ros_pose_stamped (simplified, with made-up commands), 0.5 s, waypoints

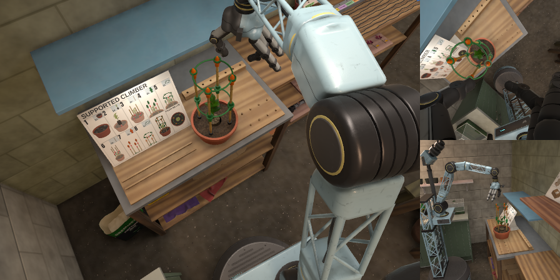R 724 -142 1397, 3 4 -100, -64 -77 -5, 60, tips 0 -42 167, 30 125 157, 0 41 169, -30 125 157. Base. Camera 209 182 2051, 40 -16 -90, -44 -90 -3
pose: {position: {x: 0.7242, y: -0.1425, z: 1.3967}, orientation: {x: -0.941, y: 0.338, z: -0.009, w: 0.024}}
gripper: {position: 0.0599}
thumb: {thumb_x: 0.0000, thumb_y: -0.0423, thumb_z: 0.1668}
index: {index_x: 0.0303, index_y: 0.1247, index_z: 0.1570}
middle: {middle_x: 0.0000, middle_y: 0.0409, middle_z: 0.1691}
ring: {ring_x: -0.0303, ring_y: 0.1246, ring_z: 0.1570}
base: {forward: 0.0000, left: 0.0000, turn_left: 0.000}

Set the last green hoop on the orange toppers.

finished: true
